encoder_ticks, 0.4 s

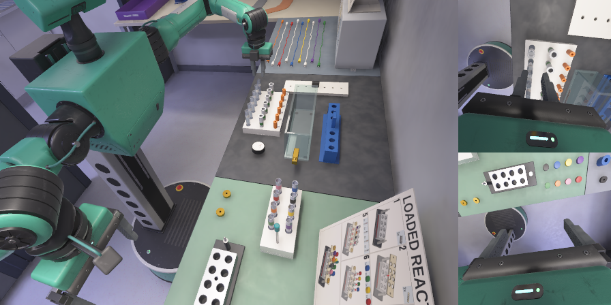R joints 10 96 18 118 -70 111 -147, 382 -478 320, 0 0 -100, 0 -100 0, 110. L joints 98 79 -95 125 -87 91 -49, 439 387 155, 0 -1 -100, 100 -9 0, 27. Torso joints 630. Base. Camera 680 -546 748, -30 61 -74, 95 28 -15
2157,3141,2254,3396,1247,3309,371,110,3168,2949,967,3469,1062,3087,1486,27,630,0,0,2048

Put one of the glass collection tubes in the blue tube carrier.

2155,3142,2254,3395,1247,3307,370,110,3137,2999,954,3469,1027,3062,1490,27,630,0,0,2048
